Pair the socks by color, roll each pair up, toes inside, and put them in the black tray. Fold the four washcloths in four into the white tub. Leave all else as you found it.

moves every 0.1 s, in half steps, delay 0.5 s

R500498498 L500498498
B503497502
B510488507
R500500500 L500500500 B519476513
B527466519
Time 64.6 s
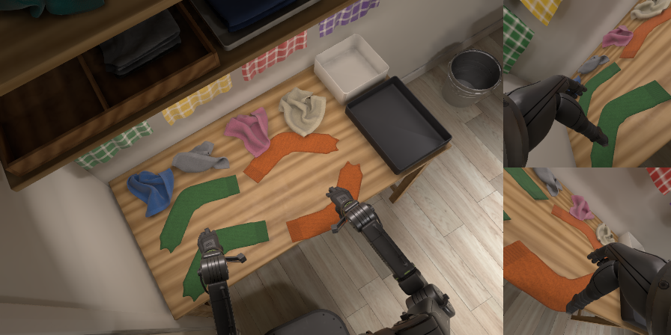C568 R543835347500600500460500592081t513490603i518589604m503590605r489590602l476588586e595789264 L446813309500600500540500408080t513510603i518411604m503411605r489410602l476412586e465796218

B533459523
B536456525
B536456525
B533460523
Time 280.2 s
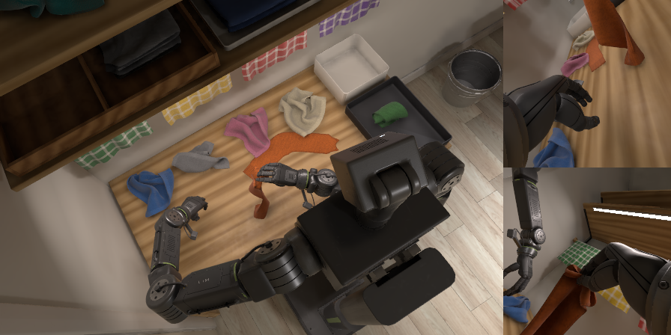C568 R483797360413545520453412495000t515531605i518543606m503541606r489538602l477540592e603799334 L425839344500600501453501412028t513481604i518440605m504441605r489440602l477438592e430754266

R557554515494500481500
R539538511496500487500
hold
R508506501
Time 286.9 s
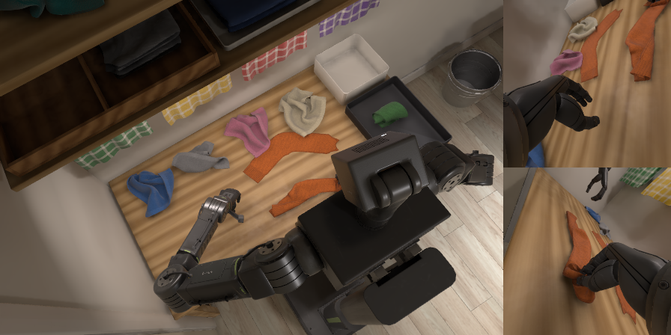C568 R553866380474596502404474505000t515531605i518543606m503540606r489538602l477540592e636780357 L457843352499599486477487404028t513481604i518440605m504441605r489440602l477438592e432759273

L581548516490478503500
L567556512490478503500
L554560507490480503500
L534554502492484503500
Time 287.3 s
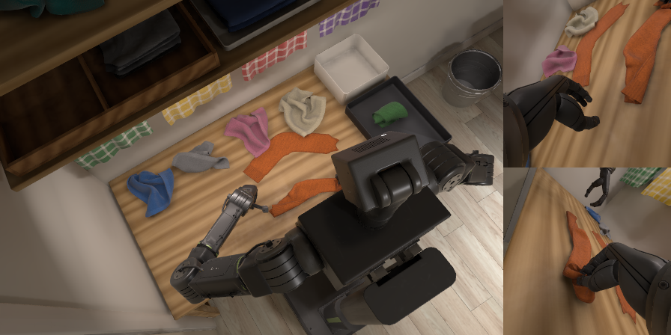C568 R553866380474596502404474505000t515531605i518543606m503540606r489538602l477540592e636780357 L473848356500598479491480402028t513481604i518440605m504441605r489440602l477438592e439771278

L520544498494490501500
L511526491498494502500
L510512483
L514504471
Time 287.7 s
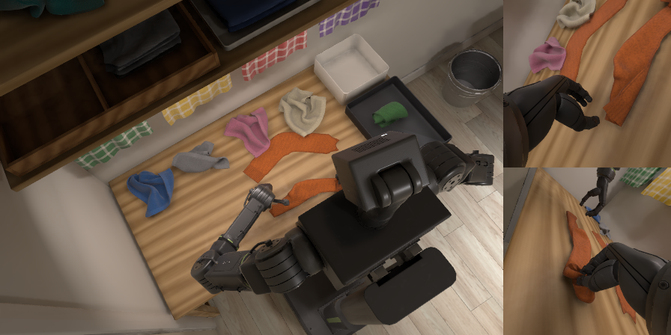C568 R553866380474596502404474505000t515531605i518543606m503540606r489538602l477540592e636780357 L486857359502596473505473404028t513481604i518440605m504441605r489440602l477438592e449782285

L517500464e497498479
L519500458
L517502460
L514502471
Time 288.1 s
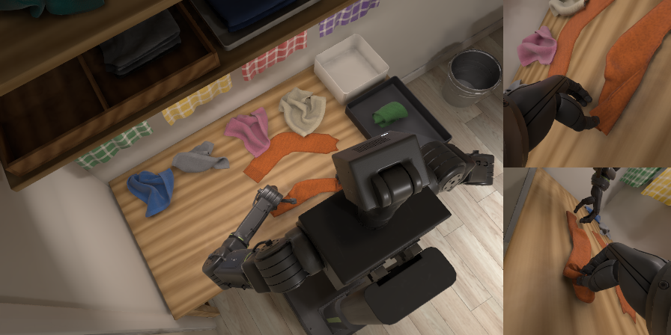C568 R553866380474596502404474505000t515531605i518543606m503540606r489538602l477540592e636780357 L490864358503595470511469405028t513481604i518440605m504441605r489440602l477438592e456787289

R500500498
hold
hold
hold
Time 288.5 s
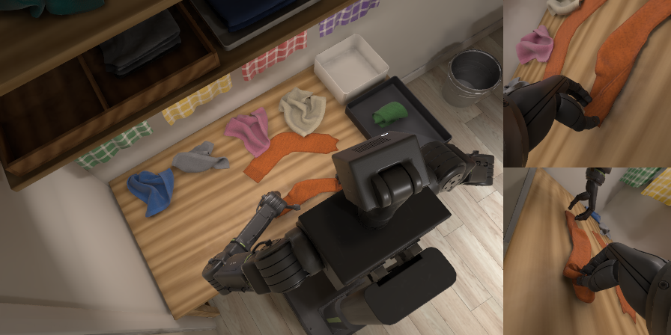C568 R553866380474596502404474505000t515531605i518543606m503540606r489538602l477540592e636780357 L493864353503595470511470405028t513481604i518440605m504441605r489440602l477438592e456787285

hold
hold
L498500498
hold
hold
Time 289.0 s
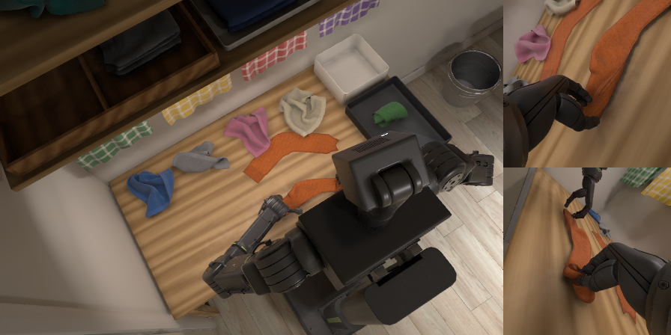C568 R553866380474596502404474505000t515531605i518543606m503540606r489538602l477540592e636780357 L494865350503595470511470405028t513481604i518440605m504441605r489440602l477438592e456787283

L498498498
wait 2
L506500485
L514502469
L519502460
L522502456
L522504456
L521504458
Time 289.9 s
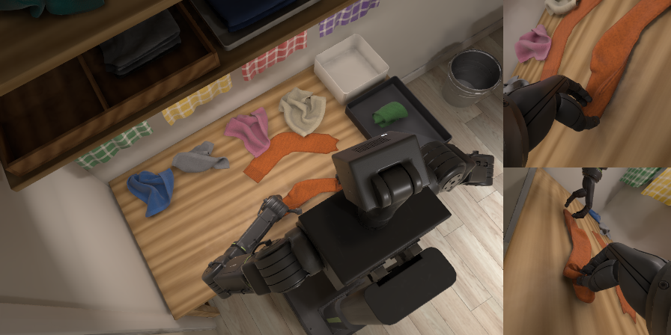C568 R553866380474596502404474505000t515531605i518543606m503540606r489538602l477540592e636780357 L494865350503595470511470405028t513481604i518440605m504441605r489440602l477438592e456787283

L519504460
L519504464
L514502471
L511500477t500503500i500497500m500497500r500497500l500497500
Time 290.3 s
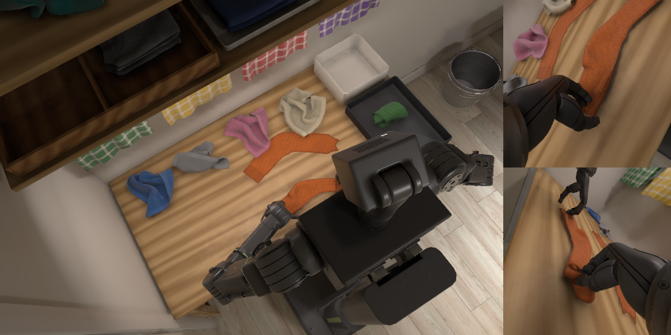C568 R553866380474596502404474505000t515531605i518543606m503540606r489538602l477540592e636780357 L497865344503595470511470405028t513481604i518440605m504441605r489440602l477438592e457787279

L506484485502504498500t500508500i500492500m500491500r500491500l500494500
L501466492506510499500t500508500i500492500l501494500
L490448503512516499500l500495500e463472491
L476438515516522498500l500497500
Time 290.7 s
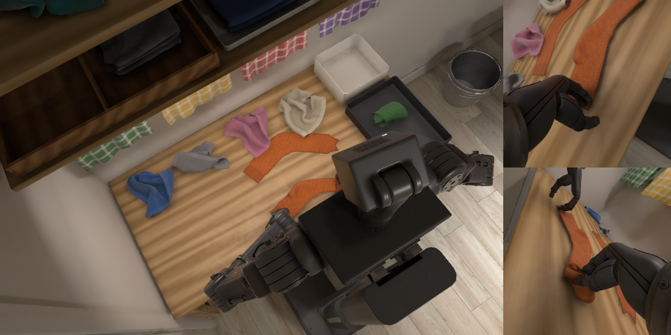C568 R553866380474596502404474505000t515531605i518543606m503540606r489538602l477540592e636780357 L500866337503595470511470405028t513481604i518440605m504441605r489440602l477438592e458788274

L460438529516524498500
L449446538516524498500l500499500
L444456545518524498500
L441464549519524496500
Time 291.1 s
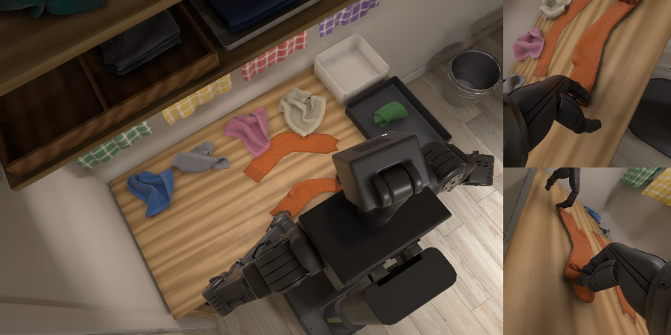C568 R553866380474596502404474505000t515531605i518543606m503540606r489538602l477540592e636780357 L501862335502596472508472404043t513488605i518433605m504432605r489432602l477432592e457787271

L439470553519524496500
L437474555518524498500
L441478551516524498500
L446482546514520498500
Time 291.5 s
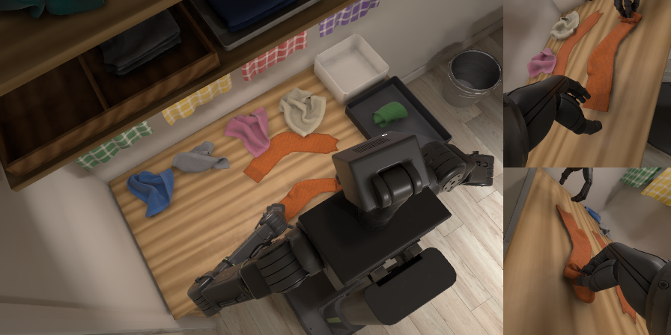C568 R553866380474596502404474505000t515531605i518543606m503540606r489538602l477540592e636780357 L494852341500598482494482402045t513490604i518432605m504432605r489431602l477429592e448780271

L457486537512516498500
L466490528510512499500
L482494516
hold
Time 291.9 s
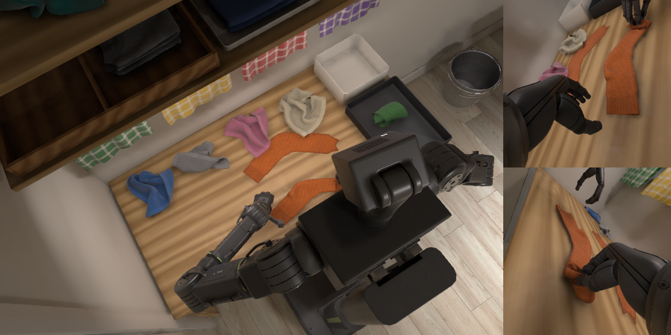C568 R553866380474596502404474505000t515531605i518543606m503540606r489538602l477540592e636780357 L483847350499600493479493402045t513490604i518432605m504432605r489431602l477429592e441773273

hold
L500500498
hold
hold
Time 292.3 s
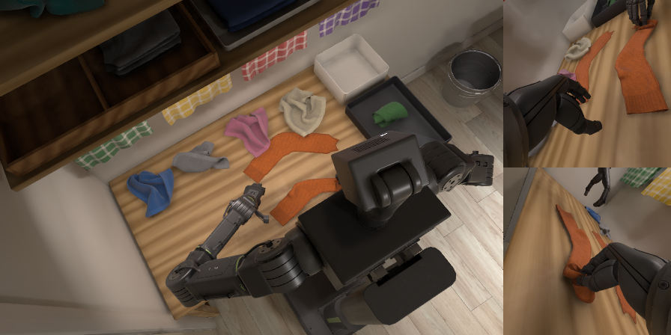C568 R553866380474596502404474505000t515531605i518543606m503540606r489538602l477540592e636780357 L476845357500600500470500405045t513490604i518432605m504432605r489431602l477429592e437768276

R498500498499500496500t502534482l499500500
R498500498499500494500t501524489i499489495m500497497r499507502l498506501
R498500498499500492500t498501498i500508501m500513500r499517502l497518501
R498498498499500490500t497484500i500518500m500524500r499526501l499524500
R494498497499500490500t497480500i499521499m501521500r501517499l502519499
R496496498499500492500t499482500i499517498m501513499e482460597
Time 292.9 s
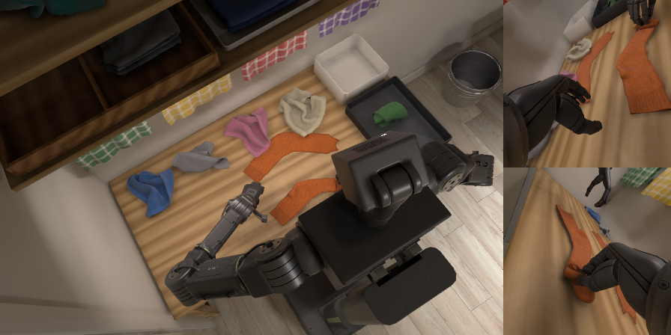C568 R553866380474596502404474505000t515531605i518543606m503540606r489538602l477540592e636780357 L475845357500600500469500405045t513490604i518432605m504432605r489431602l477429592e436767277

R495496495499500494500t500492500i500508499m500506499r501505499l502505499e467456607
R504496500499500492500t500498500i500502500m500502500e458452608
R508498501499500490500
R512500501499500488500i500499500
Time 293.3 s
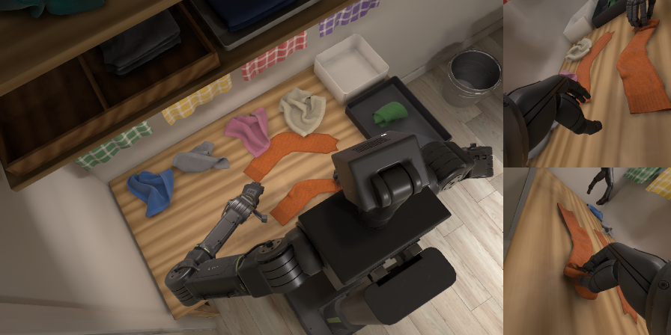C568 R553866380478598501403478505010t514529604i518551606m503552606r488554604l474556593e636778363 L475845357500600500469500405045t513490604i518432605m504432605r489431602l477429592e436767277

R506500497498500488500
R502500496499500490500
R502500498499500492500
R502498500t500497500i500503500m500503500r500503500l500503500 L500498500
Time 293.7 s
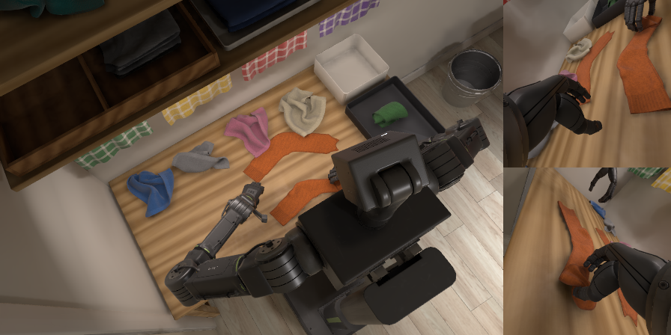C568 R551866380482598501402482506041t512512604i518567605m503566605r490565602l477567592e631771381 L475845357500600500469500405045t513490604i518432605m504432605r489431602l477429592e436767277

R502486502 L501500512502504500500
R497470506500500498500 L501502526502506500500
R494456517 L501504542500508500500
R488450533500500496500 L499506554500510500500
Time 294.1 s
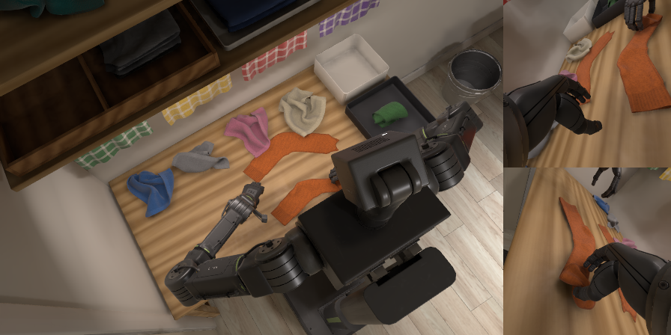C568 R553866380489599501401489506040t513513604i518566605m503566605r490566602l477568592e626767389 L475845357500600500469500405045t513490604i518432605m504432605r489431602l477429592e436767277

R482454550499500496500 L498508564500512500500e501492575
R478462560499500496500 L498510566500514500500
R478472566 L498512566500514500500
R477482570500500496500 L498514564500514500500
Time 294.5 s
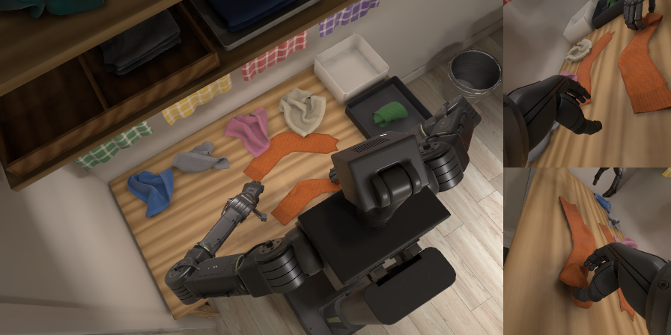C568 R553865380491600501401491506045t512511604i518568605m503568605r489569602l477570592e625764392 L475845359500600501468501405045t513490604i518432605m504432605r489431602l477429592e436767279

R477490572500500496500 L498516564500514500500
R475496571500500496500 L498520564502512500500
R475504571500502496500 L498524562502512500500
R473510569500502496500 L499530558500512502500
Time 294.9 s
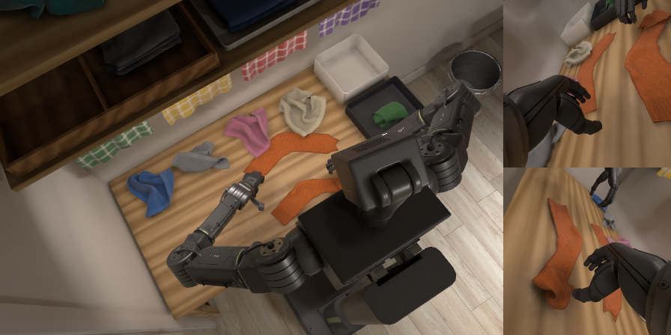C568 R550856388494600500400494506046t512510604i518569605m503568605r489569602l477571592e622756398 L475847370500600500461500408045t513490604i518432605m504432605r489431602l477429592e436767290

R475518567 L497534556500512502500
R478526564500500496500 L498540550502512502500
R481534554 L499544538502512500500
R485540542 L501546524502512500500
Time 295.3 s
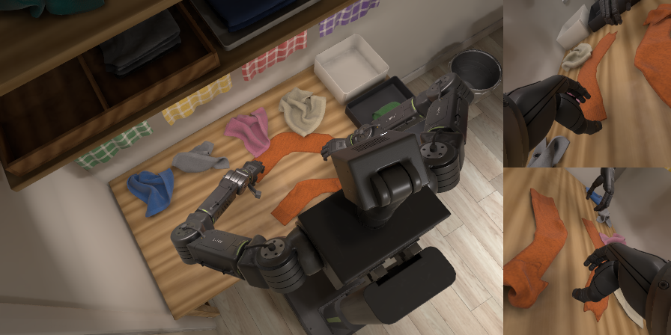C568 R546854401496600500400496506046t512510604i518569605m503568605r489569602l477571592e616753403 L474850382501600500453500412045t513490604i518432605m504432605r489431602l477429592e438765305

R489538527500502498500 L501542512502510500500
R494532513 L502534502502508500500
R500524504 L502524498
R500518500 L500518496
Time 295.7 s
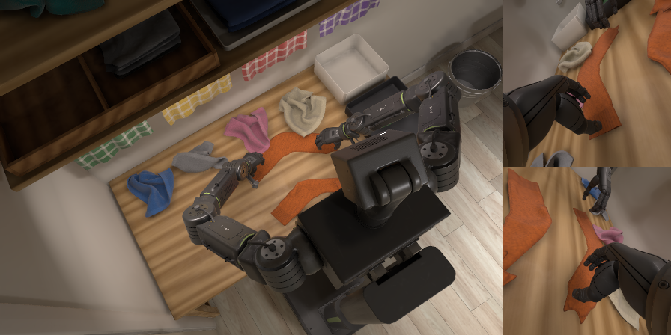C568 R541857413498600500400498507046t512510604i518569605m503568605r489569602l477571592e609754405 L473857392500600500447500415045t513490604i518432605m504432605r489431602l477429592e445767317

R500514498 L500512496500500500500
R500512498 L500512496
R500512496 L500510498
R500510498 L500510498
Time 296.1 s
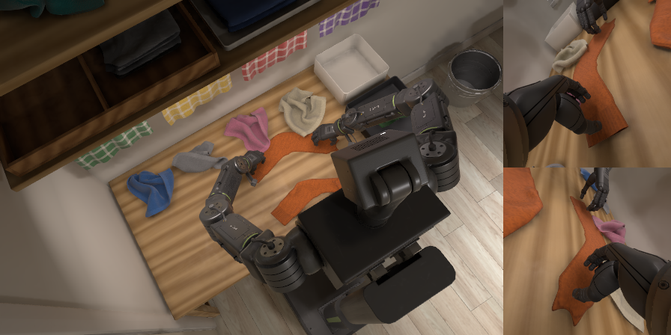C568 R539864419499600499400499507046t512510604i518569605m503568605r489569602l477571592e603761403 L473864396500600501442501419045t513490604i518432605m504432605r489431602l477429592e455775320

R500506498
L502502496
L500502496
hold
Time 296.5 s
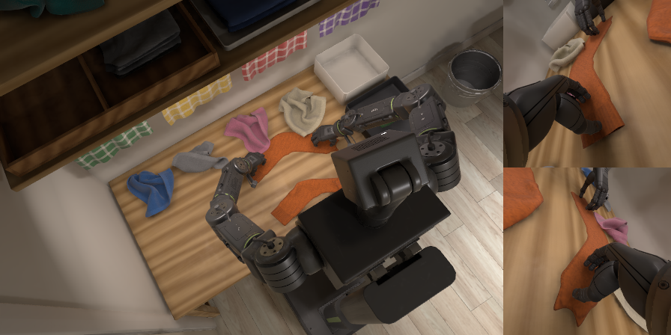C568 R539867420499600500400499507046t512510604i518569605m503568605r489569602l477571592e602764401 L473867396500600501441501419045t513490604i518432605m504432605r489431602l477429592e459777320

Li500499500
hold
Lm500499501
Rt500504500i500497500m500497500r500497500l500498500 Lt500497500i500503500m500502500r500503500l500502500
